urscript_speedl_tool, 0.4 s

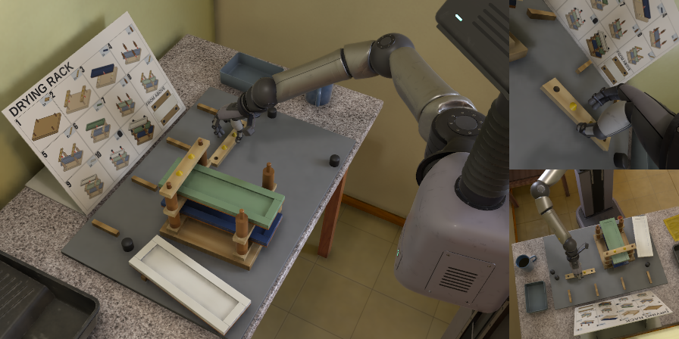R -53 1011 996, 0 100 0, -88 0 47, 36, tips 13 15 105, 20 64 105, 6 64 106, -8 34 55. Base. Camera 1055, 1 75 66, 100 -1 0

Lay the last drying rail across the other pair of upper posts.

speedl(in_tool([0.000, -0.001, 0.031, 0.00, 0.00, 0.00]), a=5)
rq_move(139)
set_thumb([0.000, 0.000, 0.000])
set_index([0.000, 0.000, 0.000])
set_middle([0.000, 0.000, 0.000])
set_ring([0.000, 0.000, 0.000])
set_base([0.000, 0.000, 0.000])
